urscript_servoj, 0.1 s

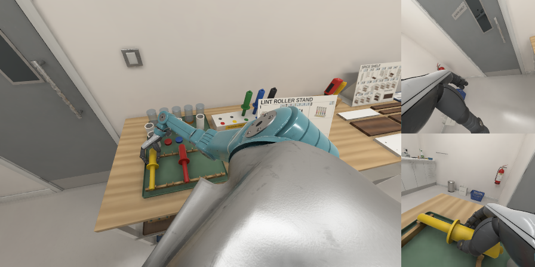R joints 34 23 -4 56 69 -88 -44, 475 -254 44, -37 38 -85, 72 70 0, 30, tips 15 25 124, 20 70 125, 4 70 125. L joints 104 56 -50 98 78 -109 35, 458 334 529, 0 0 -100, -100 0 0, 96, tips 15 12 123, 21 -106 124, 4 -106 125. Torso joints 420. Base. Head -58 46. Camera 78 -69 618, 37 -59 -72, -85 -53 0
servoj([0.6009, 0.3959, -0.0686, 0.9775, 1.2027, -1.5349, -0.7728]) # right
rq_move(176) # right
set_thumb([0.015, 0.025, 0.124]) # right
set_index([0.020, 0.070, 0.125]) # right
set_middle([0.004, 0.070, 0.125]) # right
servoj([1.8215, 0.9760, -0.8756, 1.7073, 1.3581, -1.9074, 0.6089]) # left
rq_move(0) # left
set_thumb([0.015, 0.012, 0.123]) # left
set_index([0.021, -0.106, 0.124]) # left
set_middle([0.004, -0.106, 0.125]) # left
set_torso([0.420])
set_base([0.000, 0.000, 0.0000])
set_head([-1.0146, 0.7991])

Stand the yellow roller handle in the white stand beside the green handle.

servoj([0.5825, 0.4282, -0.0598, 1.1454, 1.1996, -1.5934, -0.6408]) # right
rq_move(215) # right
set_thumb([0.018, 0.057, 0.113]) # right
set_index([0.020, 0.047, 0.118]) # right
set_middle([0.004, 0.060, 0.121]) # right
